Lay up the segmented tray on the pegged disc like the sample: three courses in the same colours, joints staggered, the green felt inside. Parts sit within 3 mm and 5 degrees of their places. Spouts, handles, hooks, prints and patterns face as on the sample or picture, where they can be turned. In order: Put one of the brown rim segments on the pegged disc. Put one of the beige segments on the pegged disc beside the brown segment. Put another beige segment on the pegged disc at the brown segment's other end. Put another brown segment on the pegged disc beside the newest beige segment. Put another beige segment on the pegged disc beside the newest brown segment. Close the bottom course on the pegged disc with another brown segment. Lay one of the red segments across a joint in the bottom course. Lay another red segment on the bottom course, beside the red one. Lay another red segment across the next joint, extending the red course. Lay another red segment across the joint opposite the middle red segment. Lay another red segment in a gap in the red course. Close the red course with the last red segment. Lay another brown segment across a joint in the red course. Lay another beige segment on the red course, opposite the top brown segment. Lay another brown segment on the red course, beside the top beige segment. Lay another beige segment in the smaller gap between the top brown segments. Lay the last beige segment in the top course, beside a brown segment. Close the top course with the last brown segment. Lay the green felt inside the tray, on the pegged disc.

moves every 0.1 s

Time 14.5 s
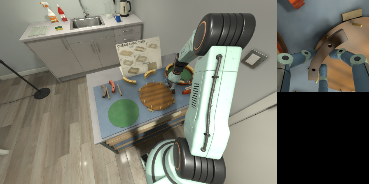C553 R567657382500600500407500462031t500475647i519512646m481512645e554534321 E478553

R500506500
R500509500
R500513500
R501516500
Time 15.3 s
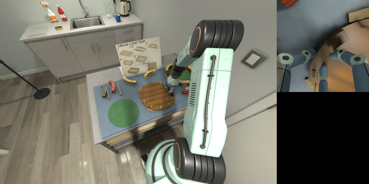C553 R567666382500600500407500462031t500475646i519513646m481513645e555539326 E478553

hold
hold
hold
R500498500t500499500i502499500m498500501
R500493500t500493500i508503500m492503501
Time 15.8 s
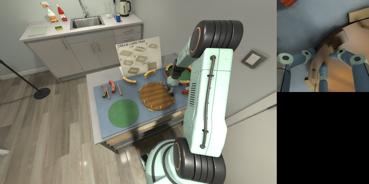C553 R567666381500600500407500462031t500475646i519513646m481513646e555539325 E478553

R500487500t500490500i511505500m489505501
R500474501t500491500i511505500m489505500
R497466504500502500500i507503500m494503500
R484471521500514500500i503501500
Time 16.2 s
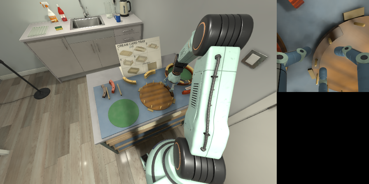C553 R566656382500600501407500464054t500465646i530518646m470518646e554534321 E478553

R470483539499528500500
R463493549499534500500
R461498550500535500500
R461500550500536500500
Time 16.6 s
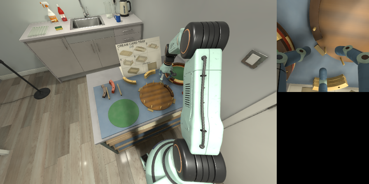C553 R551651401500600500401500510055t500464646i531518646m470518646e547542329 E478553

R462501549500536500500
R462502550501536500500
R462503550501535500500
R467505543501530500500
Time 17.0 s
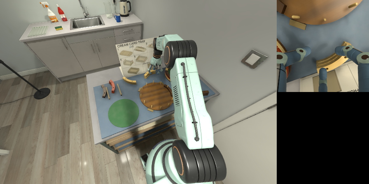C553 R534651423501600499420501560055t500464646i531518646m470518646e540563341 E478553

R473508535501524501500
R483509524501517501500
R491509513501509500500
R497505505
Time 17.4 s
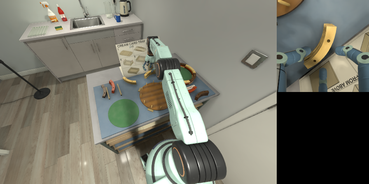C553 R526655434500600500439501579055t500464646i531518646m470518646e536586348 E478553

hold
hold
R500500501
hold
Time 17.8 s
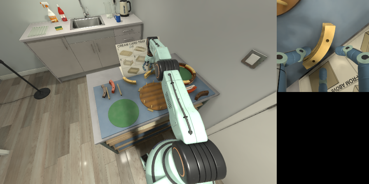C553 R526655434500600500439500579055t500464646i531518646m470518646e536587348 E478553

hold
R500509502501501501500t500505500i496498500m504497500
R501517503
R501517502t500505500i496498500
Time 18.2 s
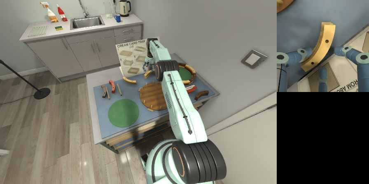C553 R526659435500600501439499580049t500468646i529517646m472516646e536589348 E478553

R500513501t500504500i496498500m504498500
R500508501t500502500i498499500
R500504500500501500500t500502499i497498499m503498499
Rt500501500i498499500
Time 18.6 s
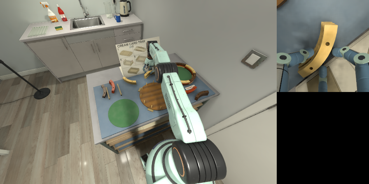C553 R526663435499600501440499580042t500471646i526515646m475514646e536592349 E478553

Rt500502500i498499500m502499500
Rt500501500
Rt500499501i500500501m499501501
Rt500504500i497498500m503498500
Ri496498500m504498500
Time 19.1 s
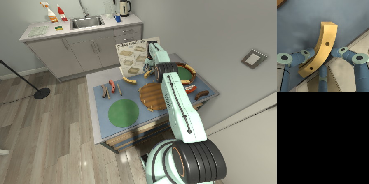C553 R526663435499600501440499580036t500474647i523513647m478513646e536592349 E478553

Rt500505500i496497500
Rt500504500i496498500m504498500
Rt500501500i499500500m500499500
Rt500501499i498499499m502498499
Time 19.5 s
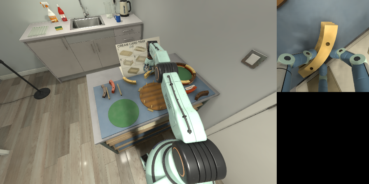C553 R526663435499600501440499580030t500477647i520512647m480512647e536592349 E478553

R500499500
R500494500t500503499i498497499m503498499
R502488498500501500500
R507481490500508500500
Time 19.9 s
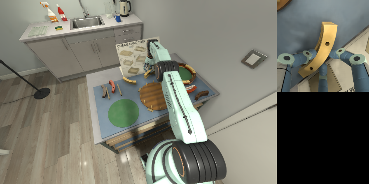C553 R526660435499600501441499580028t500477646i519511646m482511646e536589348 E478553

R513476480500517500500
R521480467499527500500
R528490457499535500500
R528497455499535500500
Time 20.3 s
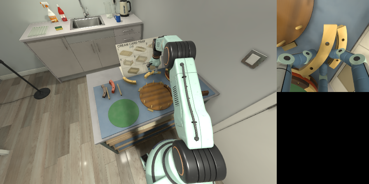C553 R536653419499600502482498598028t500477647i519511646m482511646e540560340 E478553

R526501459498532500500
R519504470498524500500
R511506482499514500500m501497500
R505505491499507499500
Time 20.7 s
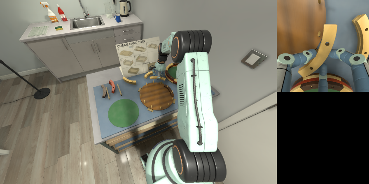C553 R543654408499600501512499599028t500477647i519511646m482511646e544548333 E478553

hold
hold
R499502495499499500500
R498503490
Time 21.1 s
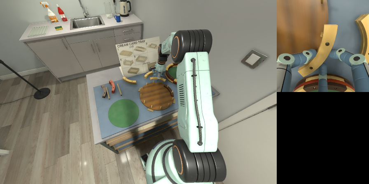C553 R544655407500600500513500599028t500477647i519511646m482511647e544548333 E478553

R498503491
R499503494
R499504497
R500504499
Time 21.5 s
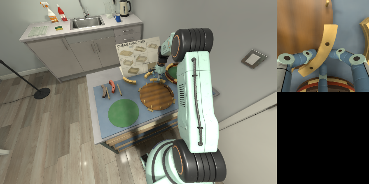C553 R543657404500600500513500599028t500477647i519511646m482511647e543546332 E478553

R500505500
R500506500
R500509500
R499513501
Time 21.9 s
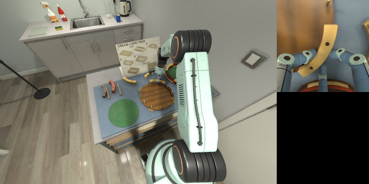C553 R543660404500600499513501599028t500477647i519511646m482511647e543548333 E478553

R499515501
R500515500
R500513500
R500509500
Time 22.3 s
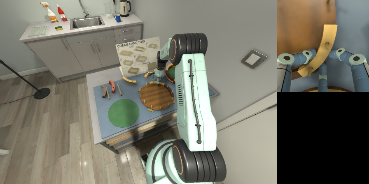C553 R543666404500600499513501599028t500476647i519511646m482510647e543551335 E478553

R500504500
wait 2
R501500500t500502499i500499500m500499499
R500499500t500499500i500499500m500499500
R500494500t500498500i502501500m498501500
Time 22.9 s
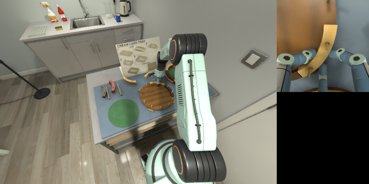C553 R543666404500600500513501599029t500476647i519511646m482510647e543552335 E478553

R500487500t500496500i504502500m496502500
R500474501t500490500i510506500m489506500
R498465504500497500500t500490500i510506500m489507500
R488470522500483500500i508505500
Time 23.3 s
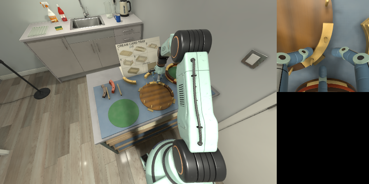C553 R543656405500600500511500599047t500467647i526515646m473515647e543547332 E478553

R477483542500469500500
R472496552500463500500
R472503552500463501500
R476510542500469501500
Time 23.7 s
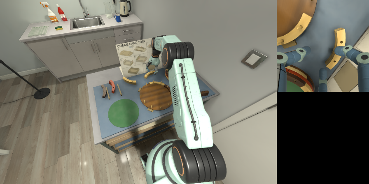C553 R532652425500600499461501592055t500464647i530518646m469518647e539566342 E478553

R483516531501477500500
R488518521501484500500
R493517511501491501500
R498512504
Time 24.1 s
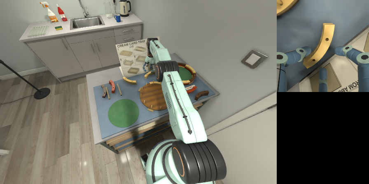C553 R526658434500600499439501579055t500464647i531518646m469518647e536590348 E478553

R500505501
hold
hold
hold
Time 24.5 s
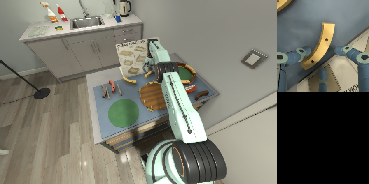C553 R526660435500600500439500579055t500464647i531518646m469518647e536591349 E478553

R500508501t500505500i496498500m504497500
R501514501500501499500
R501515500t500505500i496498500m504497500
R500510500t500504500i496498500m504498500
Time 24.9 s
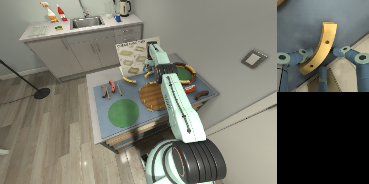C553 R526665435500600500440501580046t500470647i527516646m473515647e536594349 E478553

R500506500t500503499m503498499
R500502500t500502500m502499500
Rt500503499i498499499m503498499
Rt500499500i500499500m501500500
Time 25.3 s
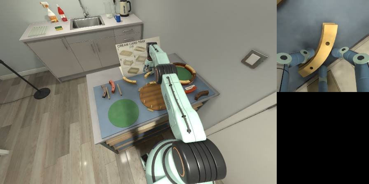C553 R526666435500600500440500580039t500472646i524514646m477514646e536594349 E478553

Rt500499500m500500501
Rm499501501
Rt500504500i497498500m504498500
Rm505497500
Rt500504500i496498500
Rt500504501i496498501m504497500
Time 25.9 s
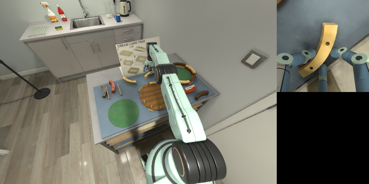C553 R526666435500600500440500580033t500476646i522512646m480512647e536594349 E478553

Rt500504501
Rt500501500i498499500m501499499
Rt500502498i498499498m503498498
R500495500
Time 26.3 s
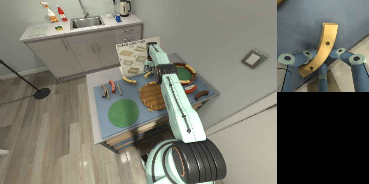C553 R526666435500600500440500580029t500477647i519511647m481511646e536594349 E478553

R501487499500501500500t500504499i498498499m504497499
R504478491500509500500
R509473481500518500500
R516475468500529500500
